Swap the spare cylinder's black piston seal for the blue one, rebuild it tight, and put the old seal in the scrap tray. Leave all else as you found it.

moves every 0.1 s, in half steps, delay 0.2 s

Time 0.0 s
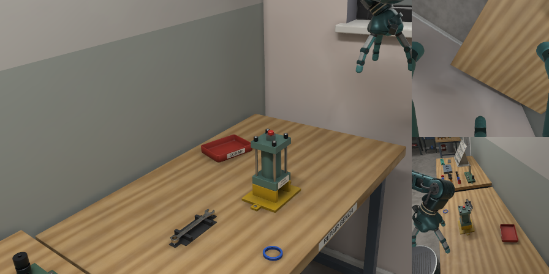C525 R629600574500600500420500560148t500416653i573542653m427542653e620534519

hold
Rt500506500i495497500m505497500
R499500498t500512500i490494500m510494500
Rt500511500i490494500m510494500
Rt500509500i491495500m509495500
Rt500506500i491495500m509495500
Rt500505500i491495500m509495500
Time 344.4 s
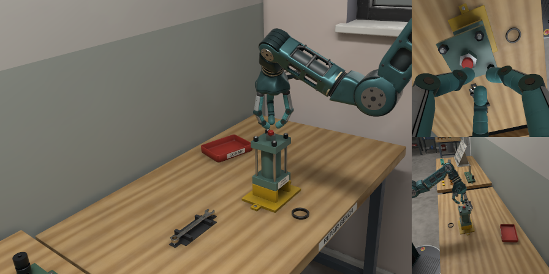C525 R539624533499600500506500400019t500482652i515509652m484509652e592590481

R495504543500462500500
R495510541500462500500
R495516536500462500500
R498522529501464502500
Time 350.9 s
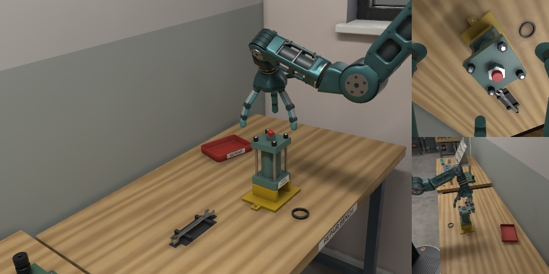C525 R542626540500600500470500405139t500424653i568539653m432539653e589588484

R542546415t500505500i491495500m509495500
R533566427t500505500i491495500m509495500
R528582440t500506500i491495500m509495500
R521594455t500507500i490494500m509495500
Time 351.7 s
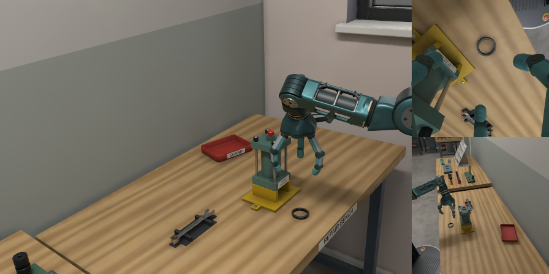C525 R555654511500600500470500405093t500441653i545526653m454527653e609597466

R501560497t500508500i496498497m509495492
R499530498t500510497i497498495
Rt500512492
Rt500507499i490494495m508495497
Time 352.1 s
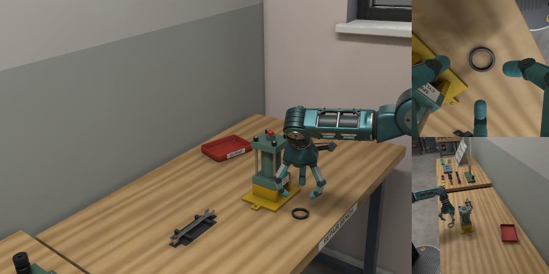C525 R555671509500600500470500405069t500451653i535520648m466520646e608597466

Rt500501499i500500499m500500499
R503502501t500502497m499501500
R502516499t500502495
R500534496
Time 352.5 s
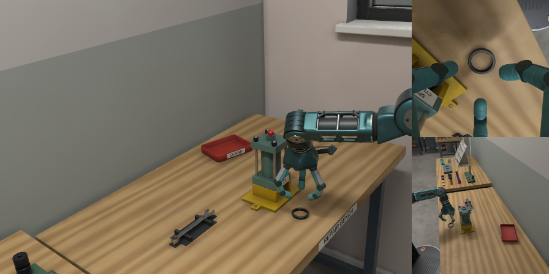C525 R555671509500600500470500405057t500459649i530517644m470517644e609597466

R498544494
R500546496
R501540497
R500530500
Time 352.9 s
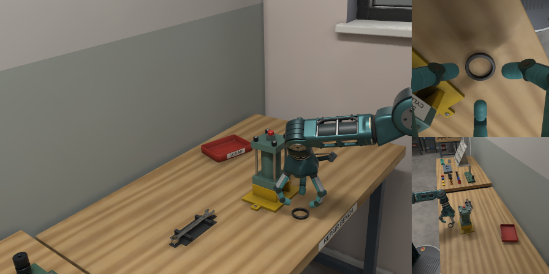C525 R555677509500600500470500405059t500462644i533519644m467519644e607597467

R500522500
R500518500
R500510500
hold
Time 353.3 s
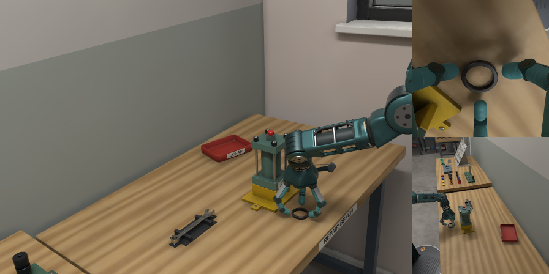C525 R556685508500600500470500405059t500462644i533519644m467519644e603596468

hold
R500504500t500502498i498499496m502499496
R502508499t500505493i496497493m504498493
R500506500
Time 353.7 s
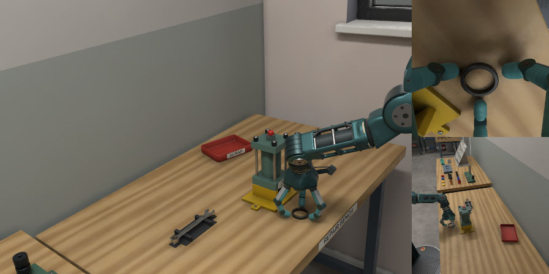C525 R555686508500600500470500405059t500462644i533519644m467519644e603596468

R498504501i496497496m504498496
R500504500t500501498i496498498m504498498
Rt500501499i496498499m504498499
Rt500502499i496498499m504498499
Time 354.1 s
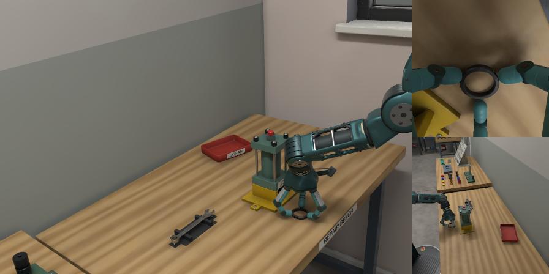C525 R555687508500600500470500405047t500467637i527516637m473516637e602596469

R500500500t500503500i495497500m505497500
Rt500504500i500500499m500500499
Rt500501501i498499499m502499499
Rt500503499i495497497m505497497
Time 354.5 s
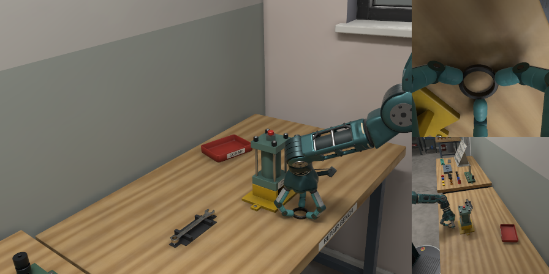C525 R555687508500600500470500405043t500468637i525514637m475514637e602596469

hold
R500498500
R500482500i494497497m506497497
R500464500t500503499i493496497m507496497
R500448500t500504498m508496496
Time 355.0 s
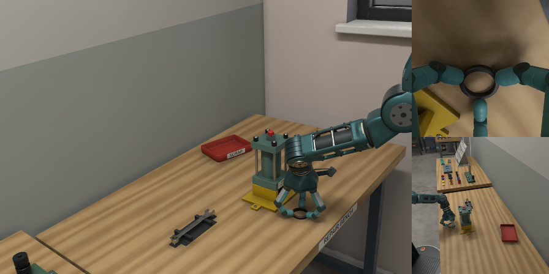C525 R556687508500600500470500405043t500469637i525514636m475514636e603596468

R502440499t500505498i492496496m508495496
R500438500t500506497m509495495
R500438500i491495495m510495495
R500436500t500507497i490495495m510494495
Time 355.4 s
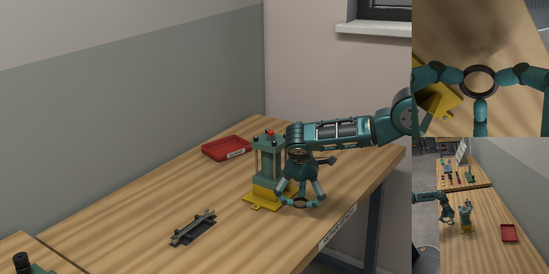C525 R556675508500600500470500405042t500469637i525514636m475514636e608597466

R500438500i490494494m511494494
R500438500t500508496i489494494m512493494
R500438500
R500438500t500509495i488493493m513493492
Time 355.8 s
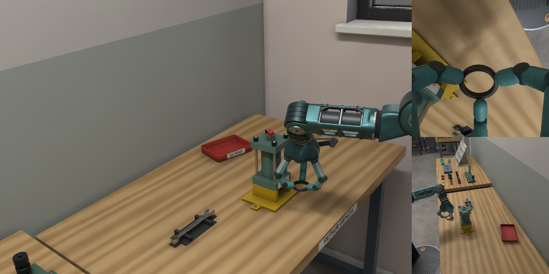C525 R556663508500600500470500405042t500469637i525514636m475514637e611598465

R499436503499498498500
R495426509499486498500t500510495i487493493m514492492
R488418520500474500500
R480418536500468500500
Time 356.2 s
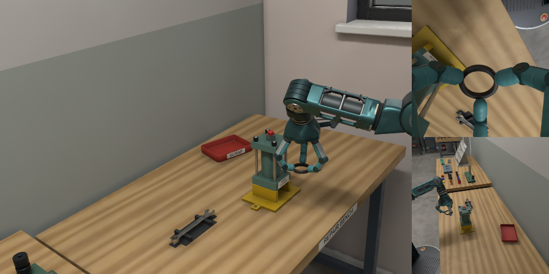C525 R555647508500600500472500404042t500469637i525514636m475514637e610598465

R472426554500466500500
R463440570500464500500
R457454581502464499500
R454468585502464499500
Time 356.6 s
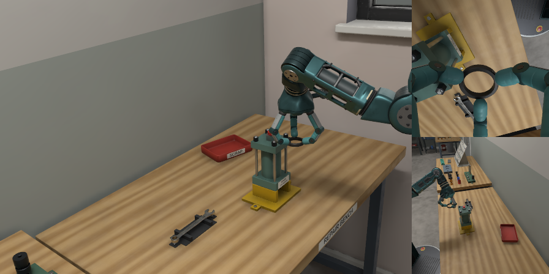C525 R551630518500600500496500400042t500469637i525514636m475514637e602595472

R453478587500464500500
R453488589500464500500
R453496589501466502500
R453508587501466502500
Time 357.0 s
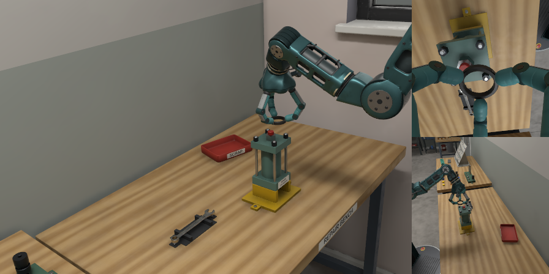C525 R541623537501600500523499403042t500469637i525514636m475514637e592589484

R457520581501466502500
R468530560501474502500
R480532536503482501500
R492522512503490501500
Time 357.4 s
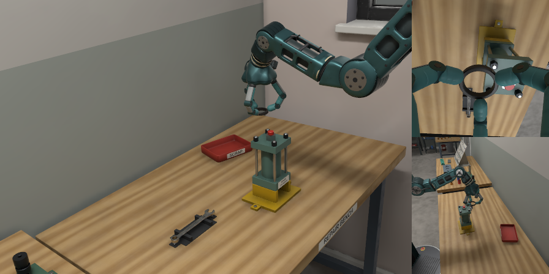C525 R533625553501600499545499411042t500469637i525514636m475514637e587582494

hold
hold
R500500500
hold
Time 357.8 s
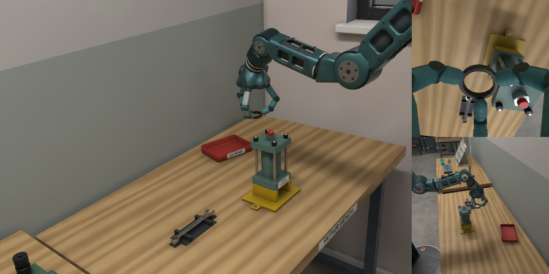C525 R530629558501600500553500415042t500469637i525514636m475514637e586580497

hold
B507500500
B518500500
B531500499
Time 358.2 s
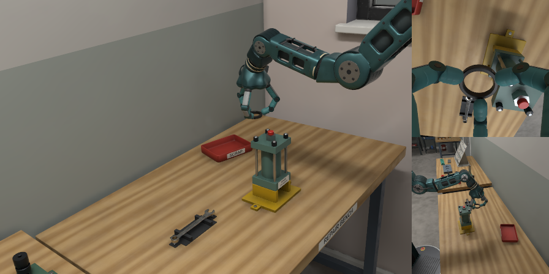C525 R530629558500600500552500415042t500469637i525514636m475514637e585580497

B542500499
B552500498
B559500498
B562500498
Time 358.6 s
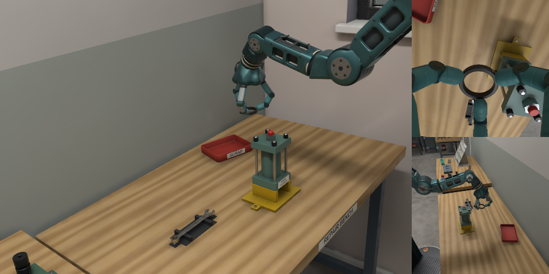C525 R526629569500600501552501415042t500469637i525514636m475514637e581580508

Rt500511494i487494493 B563500499
B560500499
B556500499
B549500499
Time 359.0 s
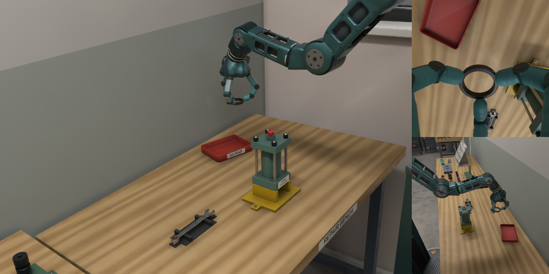C525 R516630599500600500552500415042t500469637i525514636m475514637e571580540

Ri487494494 B539500499
B527500499
B514500500
Ri487494493
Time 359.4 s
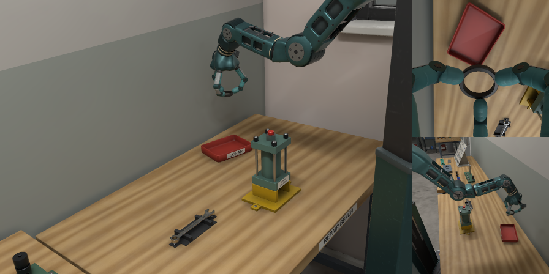C525 R510630618501600500552500414042t500469637i524514637m475514637e565580557

hold
Ri487494493
Ri487494493
Ri487494493
